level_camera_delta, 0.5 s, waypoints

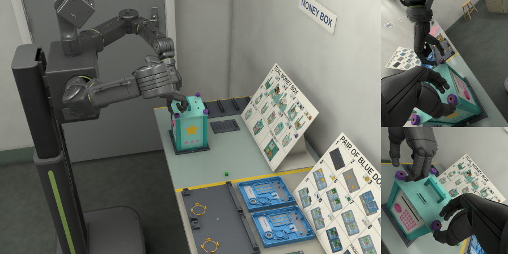R -70 887 1368, 0 100 0, 88 0 47, 27, tips 13 20 104, 19 59 105, 6 59 105, -8 34 56, -18 33 50. L -100 886 1503, 0 100 0, -37 0 93, 27, tips 13 -20 104, 20 -60 105, 5 -60 105, -8 -34 56, -18 -33 50. Base. Camera 1092, -1 58 82, 100 2 0

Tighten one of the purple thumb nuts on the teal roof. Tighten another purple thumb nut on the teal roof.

R501509501500484500501t500499500i500500500m500501500l501500500 L500508501500485500501t500500500i500501500m500500500r500500500l500500500 B500500500
